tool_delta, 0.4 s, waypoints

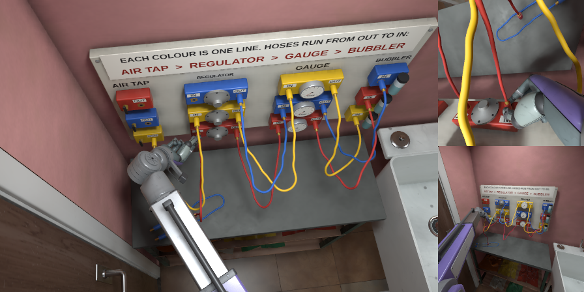R -67 1038 470, 64 13 76, -17 98 -2, 0, tips 17 39 121, 15 66 123, 7 32 70, -8 29 64, -17 31 56. Base. Camera 1277, 0 92 40, 100 0 0

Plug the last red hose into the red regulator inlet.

R501503494500500500507t499489500i500506500m500500505r500500503l500500504 B500500500
